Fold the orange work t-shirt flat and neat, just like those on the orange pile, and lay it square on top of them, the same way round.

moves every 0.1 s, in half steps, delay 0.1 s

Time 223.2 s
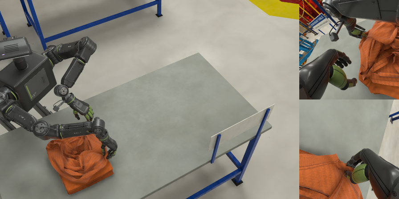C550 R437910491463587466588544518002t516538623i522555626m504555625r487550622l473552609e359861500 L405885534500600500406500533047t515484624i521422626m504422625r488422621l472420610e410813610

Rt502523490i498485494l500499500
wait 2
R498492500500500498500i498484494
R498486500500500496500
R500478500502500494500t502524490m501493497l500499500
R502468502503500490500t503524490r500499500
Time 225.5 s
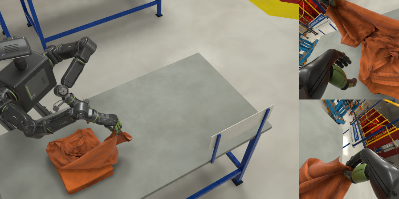C550 R456854495525595482595479523002t516538624i522555626m503555625r488548622l472550609e354846492 L404885534500600500406500533047t515484624i521422626m504422625r488422621l472420610e410813610

R508474505501500490500
R504482504502500494500
hold
hold
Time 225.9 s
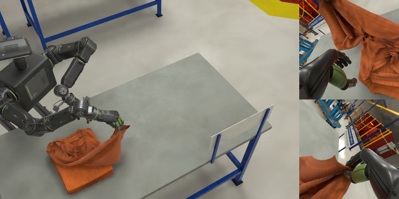C550 R459849495532593484593472523002t516538624i522555626m504555625r488548622l472550609e354845494 L404885534500600500406500533047t515484624i521422626m504422625r488422621l472420610e410813610

hold
R498498502
hold
hold
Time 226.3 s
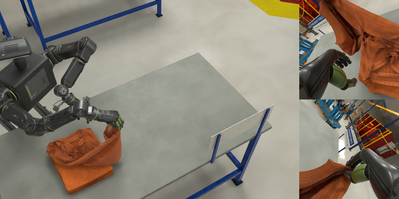C550 R459849495532593484593472523002t516538624i522555626m504555625r488548622l472550609e355845494 L404885534500600500406500533047t515484624i521422626m504422625r488422621l472420610e410813610

hold
hold
hold
hold
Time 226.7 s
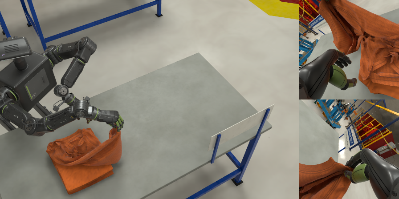C550 R459849495532593484593472523002t516538624i522555626m504555625r488548622l472550609e355845494 L404885534500600500406500533047t515484624i521422626m504422625r488422621l472420610e410813610

hold
hold
hold
hold
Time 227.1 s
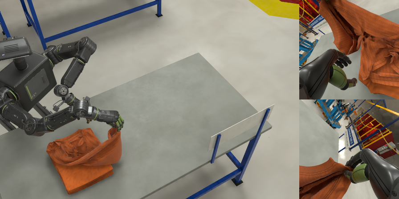C550 R459849495532593484593472523002t516538624i522555626m504555625r488548622l472550609e355845494 L404885534500600500406500533047t515484624i521422626m504422625r488422621l472420610e410813610

hold
hold
hold
hold
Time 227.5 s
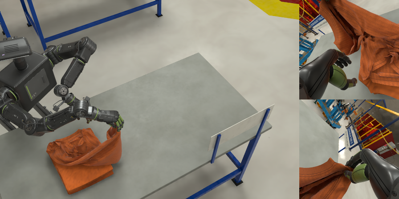C550 R459849495532593484593472523002t516538624i522555626m504555625r488548622l472550609e355845494 L404885534500600500406500533047t515484624i521422626m504422625r488422621l472420610e410813610

hold
hold
hold
hold
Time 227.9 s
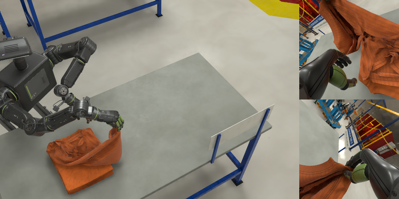C550 R459849495532593484593472523002t516538624i522555626m504555625r488548622l472550609e355845494 L404885534500600500406500533047t515484624i521422626m504422625r488422621l472420610e410813610

hold
hold
hold
hold
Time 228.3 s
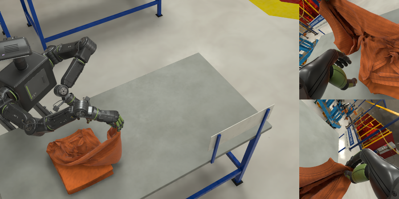C550 R459849495532593484593472523002t516538624i522555626m504555625r488548622l472550609e355845494 L404885534500600500406500533047t515484624i521422626m504422625r488422621l472420610e410813610

hold
hold
hold
hold
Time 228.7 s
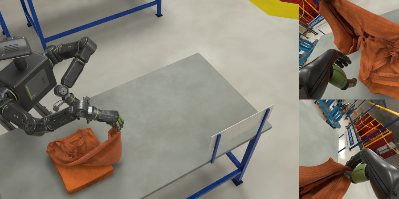C550 R459849495532593484593472523002t516538624i522555626m504555625r488548622l472550609e355845494 L404885534500600500406500533047t515484624i521422626m504422625r488422621l472420610e410813610

L502498504498498500500t500501500i500499500m500499500r500498500l500499500
L507498508496496498500t500503500i500497500m500497500r500497500l500498500
L513498511490492497500
L519498515486486497500t500503500i500497500m500497500r500497500l500497500
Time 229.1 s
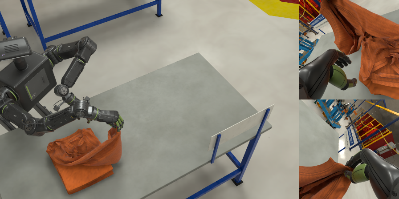C550 R459849495532593484593472523002t516538624i522555626m504555625r488548622l472550609e355845494 L406885535501600498405502531050t515486624i521421626m504420625r488420621l472418610e410813611

L525500518482480495500
L531500520477476494500t500502500i500498500m500498500r500498500l500497500
L531500518475474494500t500502500
L529504516475474494500t500503500i500498500m500498500r500498500l500498500e509504513
